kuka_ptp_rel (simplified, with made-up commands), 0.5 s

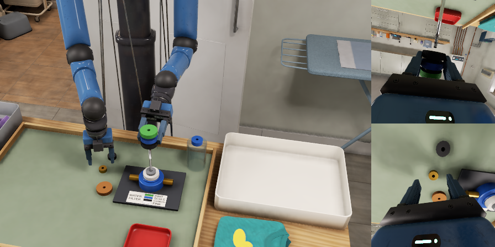R joints -18 17 78 0 -95 9, 520 -73 68, 0 0 -100, -15 99 0, 66. L joints -12 -8 111 1 -33 -1, 583 107 227, 92 -20 -35, 22 98 0, 53. Torso joints 832. Base. Camera 1611 207 1134, -77 1 -64, 0 100 1

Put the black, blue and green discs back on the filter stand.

R: PTP_REL {A1 0.12, A2 0.52, A3 -2.72, A4 0.17, A5 1.70, A6 -0.10}
R: GRIP(43.5)
L: PTP_REL {A1 0.02, A2 -0.06, A3 -0.89, A4 0.06, A5 0.93, A6 -0.06}
L: GRIP(43.2)
